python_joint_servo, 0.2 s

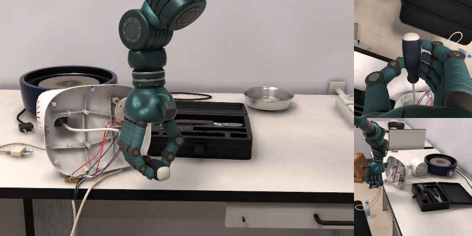R joints -48 41 97 -5 49 -61, 378 438 90, -13 -6 -99, -40 92 0, 24, tips 0 -23 144, 35 19 146, 12 20 146, -12 18 146, -35 16 146. Camera -571 403 510, 94 -1 -33, 0 -100 2
arm.servo_j([-0.845, 0.715, 1.693, -0.095, 0.863, -1.071])
arm.gripper.move(0.024)
arm.move_thumb(0.000, -0.023, 0.144)
arm.move_index(0.035, 0.019, 0.146)
arm.move_middle(0.012, 0.020, 0.146)
arm.move_ring(-0.012, 0.018, 0.146)
arm.move_little(-0.035, 0.016, 0.146)

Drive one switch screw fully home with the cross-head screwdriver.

arm.servo_j([-0.781, 0.701, 1.731, -0.230, 0.789, -1.037])
arm.gripper.move(0.009)
arm.move_thumb(0.000, 0.005, 0.132)
arm.move_index(0.035, 0.007, 0.142)
arm.move_middle(0.012, 0.005, 0.140)
arm.move_ring(-0.012, 0.007, 0.143)
arm.move_little(-0.035, 0.007, 0.143)
